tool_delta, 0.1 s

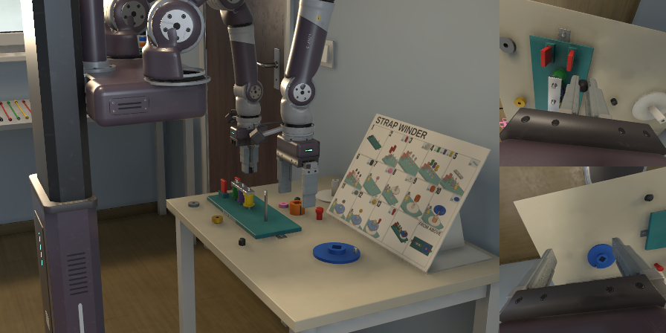R 97 458 1354, 0 100 0, -42 0 91, 94. L -3 546 1849, 1 100 0, 91 -1 42, 16. Base. Camera 629, 0 28 96, 100 0 0

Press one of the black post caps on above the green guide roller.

R500500500 L483463487501500500484 B500500500
